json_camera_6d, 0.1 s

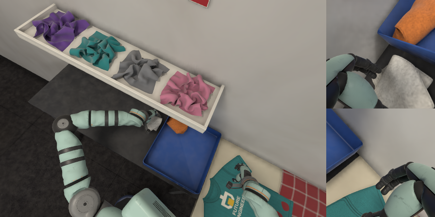R 338 305 813, -12 45 89, 46 -77 45, 43, tips 12 11 105, 17 67 105, 3 67 105. L -74 65 994, -12 44 89, -63 66 -41, 81, tips 13 7 104, 18 -86 105, 3 -86 105. Base. Camera 1776, 12 -45 -89
{"right": {"position": [0.338, 0.305, 0.813], "rotation": [-0.880, -0.462, 0.115, 0.461, -0.766, 0.449], "gripper": 0.043, "thumb": [0.012, 0.011, 0.105], "index": [0.017, 0.067, 0.105], "middle": [0.003, 0.067, 0.105]}, "left": {"position": [-0.074, 0.065, 0.994], "rotation": [0.767, 0.609, -0.204, -0.631, 0.657, -0.412], "gripper": 0.081, "thumb": [0.013, 0.007, 0.104], "index": [0.018, -0.086, 0.105], "middle": [0.003, -0.086, 0.105]}, "base": [0.000, 0.000, 0.000]}

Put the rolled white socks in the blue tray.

{"right": {"position": [0.338, 0.305, 0.814], "rotation": [-0.880, -0.461, 0.116, 0.461, -0.765, 0.449], "gripper": 0.043, "thumb": [0.012, 0.011, 0.105], "index": [0.017, 0.066, 0.105], "middle": [0.003, 0.066, 0.105]}, "left": {"position": [-0.076, 0.072, 1.007], "rotation": [0.767, 0.609, -0.204, -0.638, 0.686, -0.350], "gripper": 0.081, "thumb": [0.013, 0.010, 0.104], "index": [0.018, -0.089, 0.105], "middle": [0.003, -0.089, 0.105]}, "base": [0.000, 0.000, 0.000]}
